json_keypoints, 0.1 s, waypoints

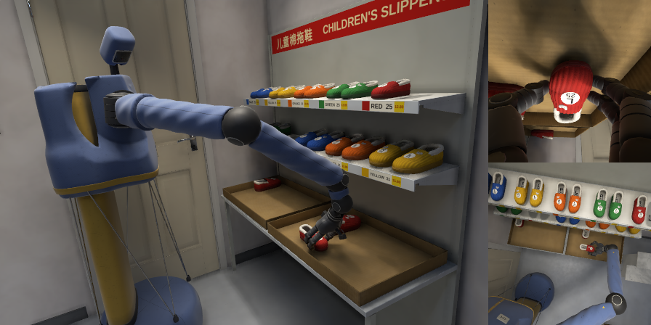R 776 -521 42, -8 53 -85, -99 -13 1, 63, tips 0 -44 176, 15 43 178, -15 42 178. Base. Camera 171 -1548 729, 27 93 -26, 95 -31 -9
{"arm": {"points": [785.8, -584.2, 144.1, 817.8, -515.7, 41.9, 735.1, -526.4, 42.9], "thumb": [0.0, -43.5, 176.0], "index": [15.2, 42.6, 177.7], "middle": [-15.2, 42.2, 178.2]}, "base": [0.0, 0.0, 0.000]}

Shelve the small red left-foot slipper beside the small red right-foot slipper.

{"arm": {"points": [785.4, -583.1, 194.1, 810.5, -515.6, 92.1, 742.1, -524.5, 92.8], "thumb": [0.0, -26.3, 172.4], "index": [15.2, 26.3, 174.9], "middle": [-15.2, 26.5, 175.3]}}
